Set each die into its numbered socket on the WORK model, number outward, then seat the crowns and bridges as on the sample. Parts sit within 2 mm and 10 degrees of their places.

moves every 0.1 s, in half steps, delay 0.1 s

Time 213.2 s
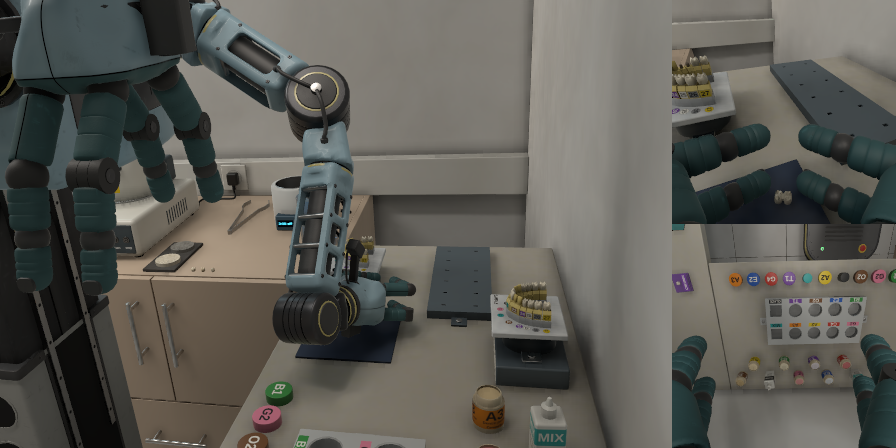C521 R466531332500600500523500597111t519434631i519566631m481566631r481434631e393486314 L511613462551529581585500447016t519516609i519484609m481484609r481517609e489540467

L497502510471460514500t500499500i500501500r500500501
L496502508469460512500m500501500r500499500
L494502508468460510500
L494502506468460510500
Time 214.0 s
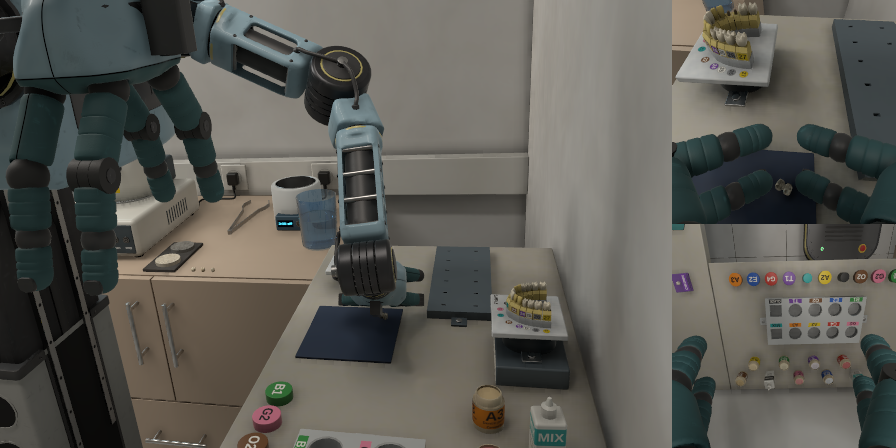C521 R466531332500600500523500597111t519434631i519566631m481566631r481434631e393486314 L509615464508562578599500490015t519516609i519485609m481484609r481516609e497535481

L494502506466462500500
L492502504468460500500
L492502504468460498500
L492502502468460496500
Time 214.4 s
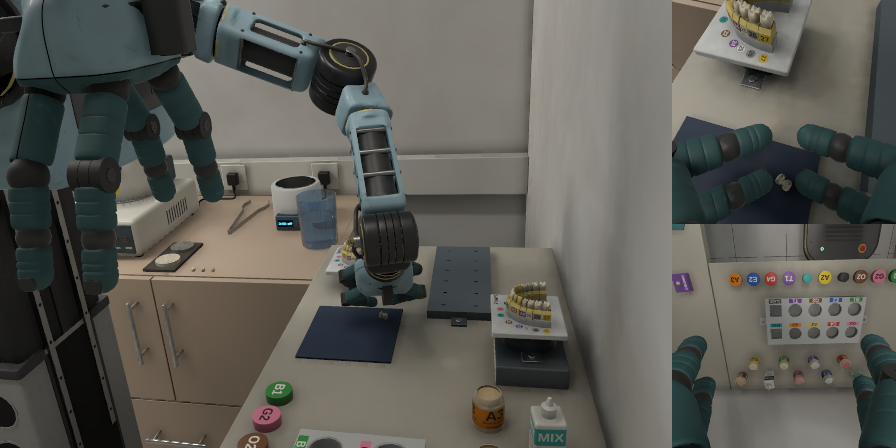C521 R466531332500600500523500597111t519434631i519566631m481566631r481434631e393486314 L507616464495573568600500508015t519516609i519485609m481484609r481516609e498533488

L492502502468460494500
L492502502467460492500
L492502502467460490500
L492502500469460490500
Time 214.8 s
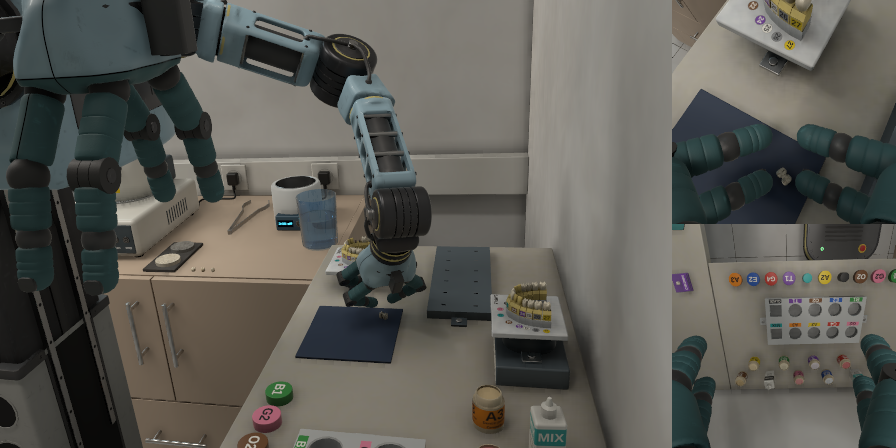C521 R466531332500600500523500597111t519434631i519566631m481566631r481434631e393486314 L506617463484585549595499532015t519516609i519485609m481484609r481516609e498532501

L492504500469460488500
L492504498471460486500
L492504498471460484500
L492504498471462484500
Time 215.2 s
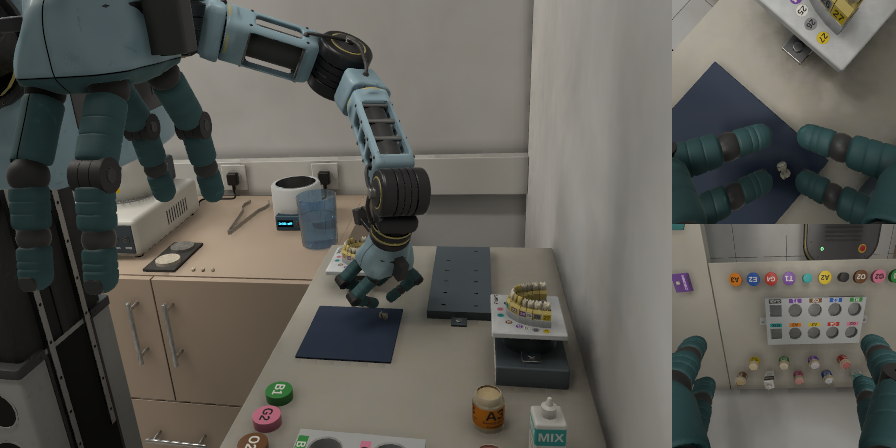C521 R466531332500600500523500597111t519434631i519566631m481566631r481434631e393486314 L505618463482592533587499550015t519516609i519485609m481484609r481516609e497531508

L492504498473462481500
L494504498473460479500
L494504496475460479500
L496504496477462477500
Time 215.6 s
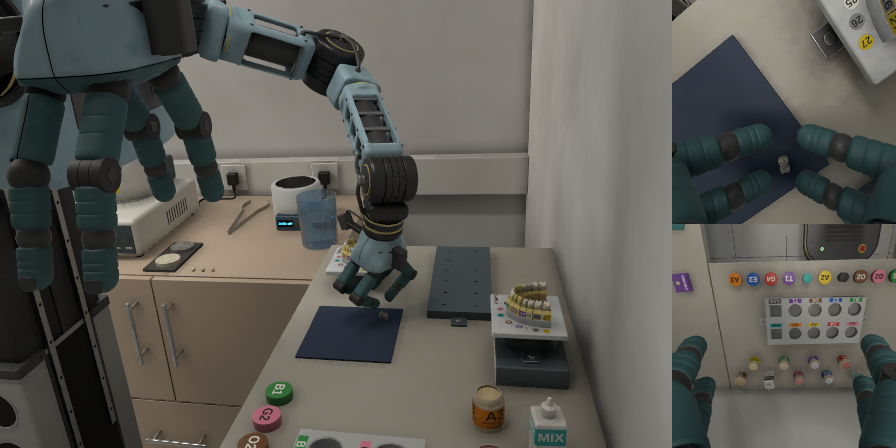C521 R466531332500600500523500597111t519434631i519566631m481566631r481434631e393486314 L504619461487598514572500569015t519516609i519485609m481484609r481516609e493531520

L496504496481466479500
L498504498483470483500
L496508498489480489500
L498510500
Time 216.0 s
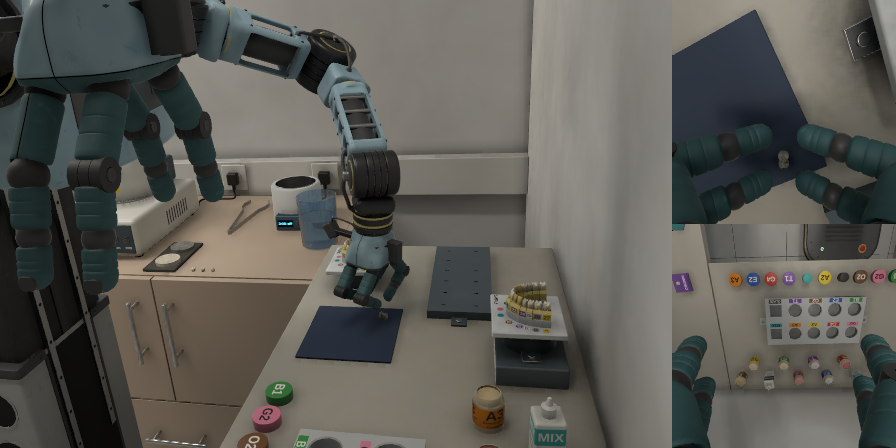C521 R466531332500600500523500597111t519434631i519566631m481566631r481434631e393486314 L504620461496600503560500580015t519516609i519485609m481484609r481516609e490531526

L498510500498496496500
L498510502
hold
hold
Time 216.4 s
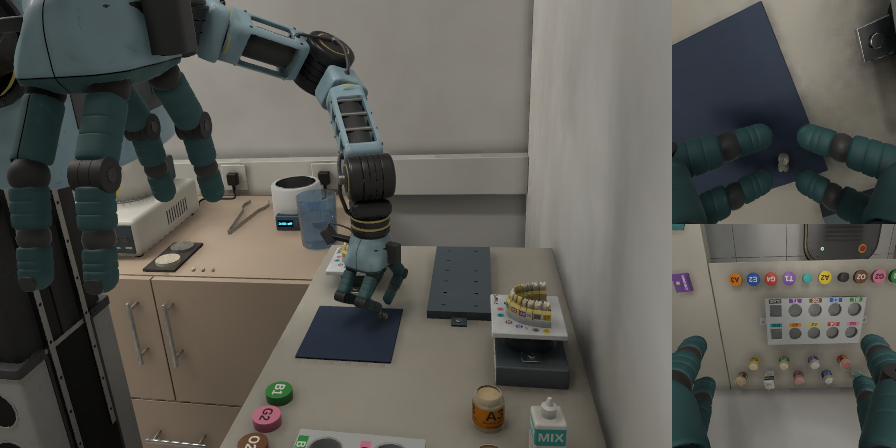C521 R466531332500600500523500597111t519434631i519566631m481566631r481434631e393486314 L504621460497600502558500581015t519516609i519485609m481484609r481516609e490532526

hold
hold
L498506500
L498512500
L498518500
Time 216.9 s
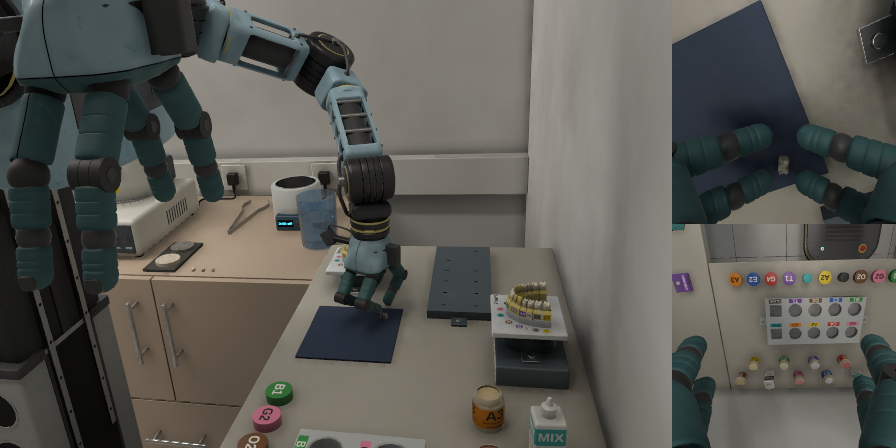C521 R466531332500600500523500597111t519434631i519566631m481566631r481434631e393486314 L504622460497600502558500581015t519516609i519485609m481484609r481516609e490533526

L498522502
L500518502
L498514502
hold
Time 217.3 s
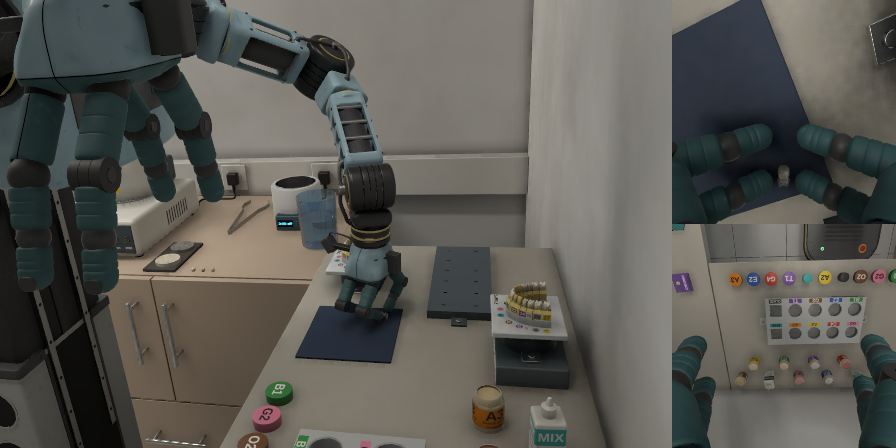C521 R466531332500600500523500597111t519434631i519566631m481566631r481434631e393486314 L504625460497600502558500581015t519516609i519485609m481484609r481516609e490534525

hold
hold
Lt500495500i500505500m500505500r500495500
hold
Lt500495500i500505500
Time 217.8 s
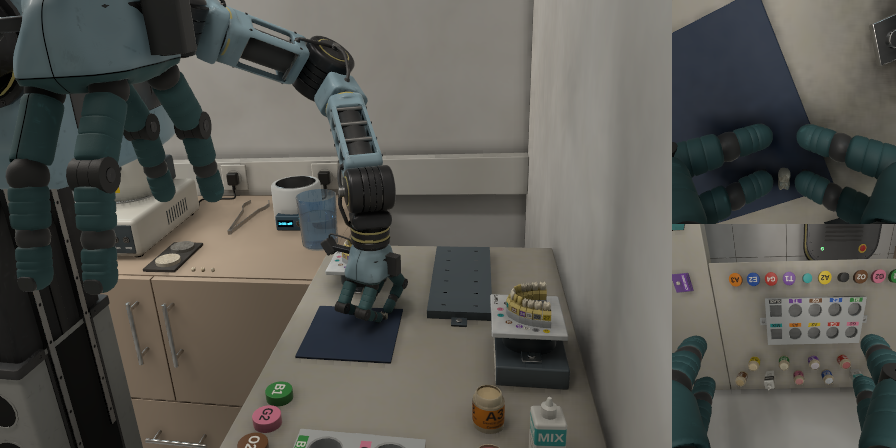C521 R466531332500600500523500597111t519434631i519566631m481566631r481434631e393486314 L504625460497600502558500581010t519513609i519487609m481487609r481514609e490534525

Lt500495500i500505500m500504501r500496501
Lt500495500i500505500m500504501r500496501
Lt500495500i500505500m500502501r500498501
Lt500500499i500500499m500501499r500499499
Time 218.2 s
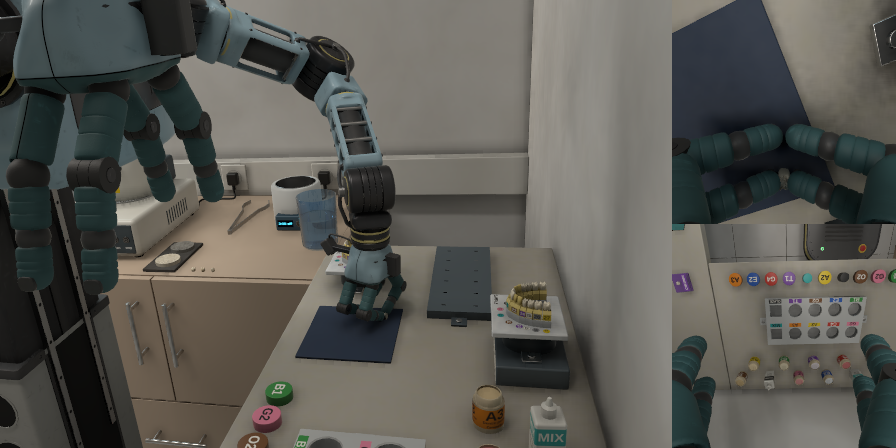C521 R466531332500600500523500597111t519434631i519566631m481566631r481434631e393486314 L504625460497600502558500581000t519507609i519493609m481491609r481510609e490534525

L500500502t500501499
L500498502
L500494502
hold
L498494500
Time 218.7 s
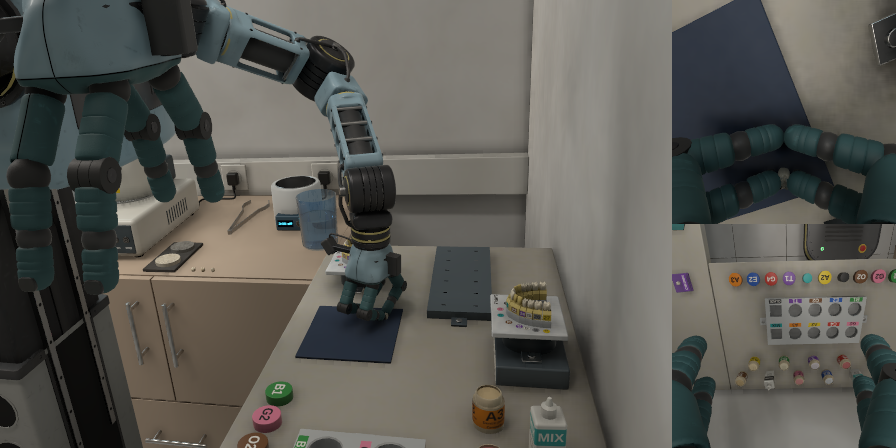C521 R466531332500600500523500597111t519434631i519566631m481566631r481434631e393486314 L504625460497600502558500581000t519508608i519492608m481490609r481510609e490534525

hold
hold
hold
hold
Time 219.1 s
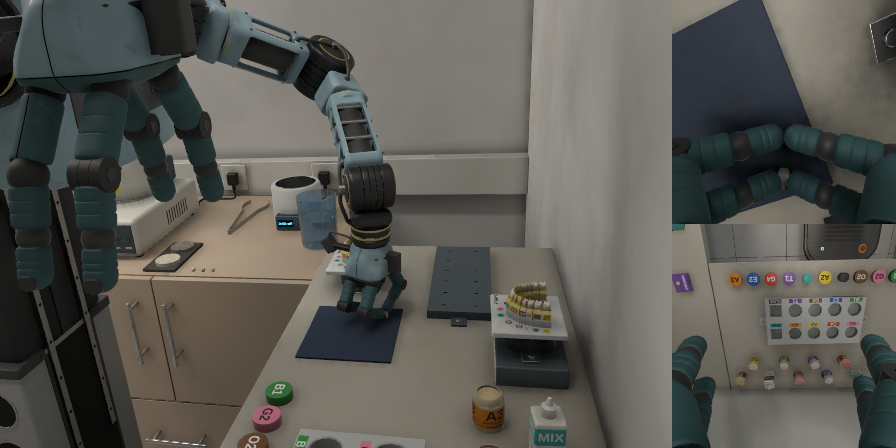C521 R466531332500600500523500597111t519434631i519566631m481566631r481434631e393486314 L504625460497600502558500581000t519508608i519492608m481490609r481510609e490534525

L498492502
L498482502
L498460506498504500500e503476514
L497438512498510500500
L497418522500522500500
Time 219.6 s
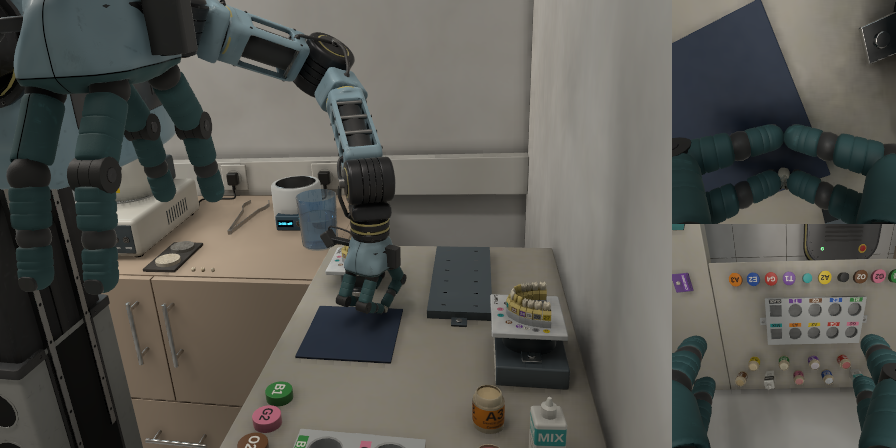C521 R466531332500600500523500597111t519434631i519566631m481566631r481434631e393486314 L504620461497600502560500580000t519508608i519492608m481490609r481510609e490531527

L498410528500532500500
L498418536500542500500
L498436540500548500500
L498460542500552500500
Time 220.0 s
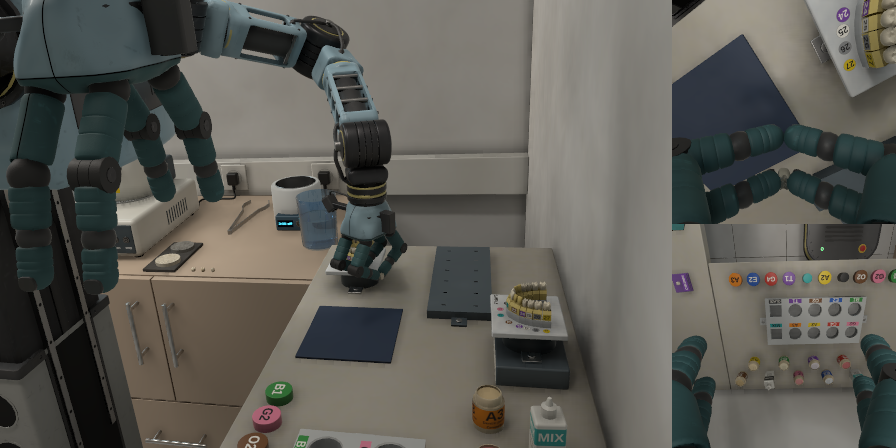C521 R466531332500600500523500597111t519434631i519566631m481566631r481434631e393486314 L504607466498600502574500567000t519508608i519492608m481490609r481510609e488524534

L498478542502552500500
L500492540502552500500
L500498540502552500500
L500500540500550500500
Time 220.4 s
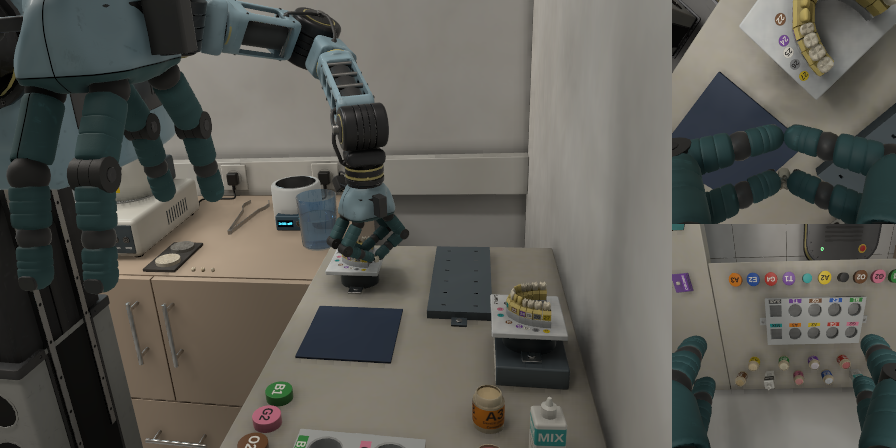C521 R466531333500600500523500597111t519434631i519566631m481566631r481434631e393486314 L504604472499600503590500543000t519508608i519492608m481490609r481510609e484521538

L500500540500552500500
L500498538500552500500
L500500538500552500500
L500500536500552500500e483484519
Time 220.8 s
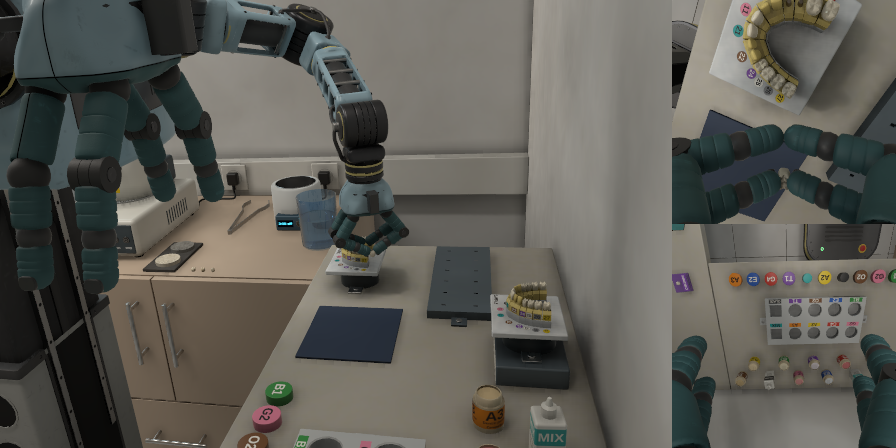C521 R466531333500600500523500597111t519434631i519566631m481566631r481434631e393486314 L504604477499600503598500520000t519508608i519492608m481490609r481510609e482520542

L500500536502550500500
L500498536502550500500
L500500536500552500500
L500500534500552500500
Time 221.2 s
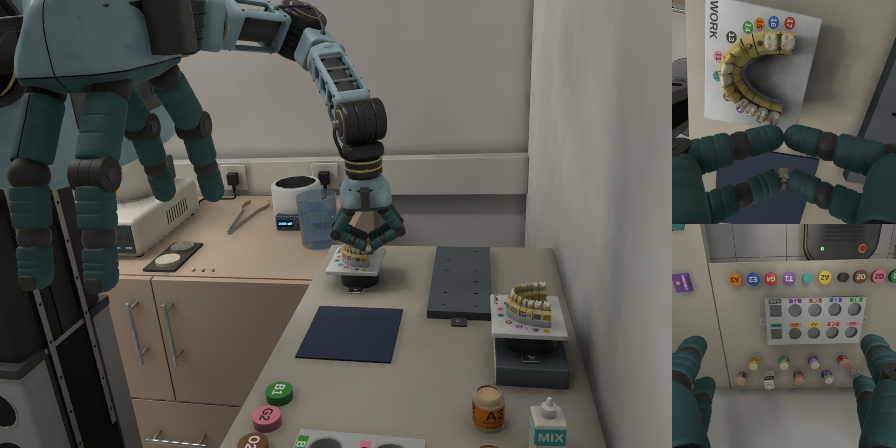C521 R466531333500600500523500597111t519434631i519566631m481566631r481434631e393486314 L505604483500600503599500489000t519508608i519492608m481490609r481510609e478517546

L500500534500552500500
L500498534500552498500
L500498534500552498500
L500500532500552498500
